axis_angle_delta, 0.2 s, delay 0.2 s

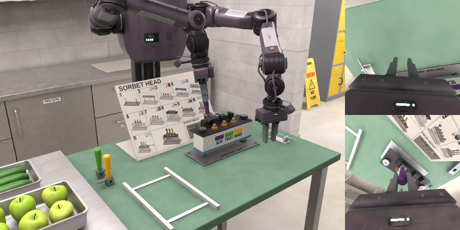R 420 89 219, 11 11 -99, -87 50 -4, 22. L 561 289 74, 0 0 -100, 0 -100 0, 26. Base. Camera 1497 -428 604, -88 31 -36, 34 94 -2

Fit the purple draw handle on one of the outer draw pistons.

right position: -0.1 0.9 -1.7; rotation: -0.96 -0.28 -0.10 4.7; gripper: 1.0
left position: 0.0 0.2 0.0; rotation: -0.97 -0.10 0.21 0.1
base: 0.0 0.0 0.0
